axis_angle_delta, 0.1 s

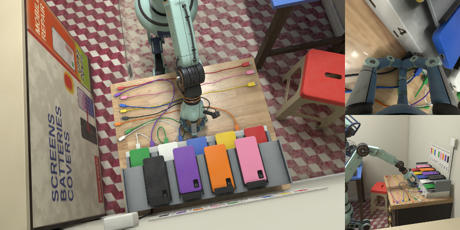R 643 3 16, 58 -7 -81, 29 -91 28, 0, tips 0 -8 133, 6 3 131, -7 5 134. Base. Camera 867 -41 1054, -28 -2 -96, 17 98 -7

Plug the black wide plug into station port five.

position: 1.0 0.0 0.2; rotation: 0.05 -1.00 0.02 1.5; thumb: 0.0 0.8 -0.6; index: -0.7 -0.3 -0.5; middle: 1.1 -0.7 -0.9
base: 0.0 0.0 0.0
